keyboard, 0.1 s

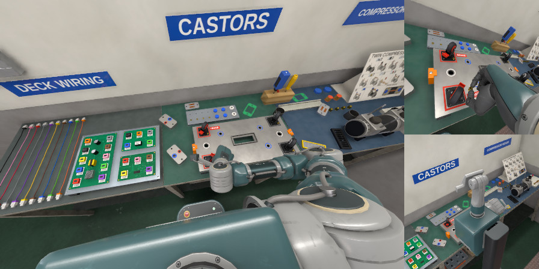R 62 604 223, -15 98 15, 45 -7 89, 0, tips 17 35 106, 19 57 108, 7 43 71, -10 40 64, -21 40 58. Base. Head -10 60. Camera 718, 0 87 50, 100 0 0

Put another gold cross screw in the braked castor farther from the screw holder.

> f12 s2 x1
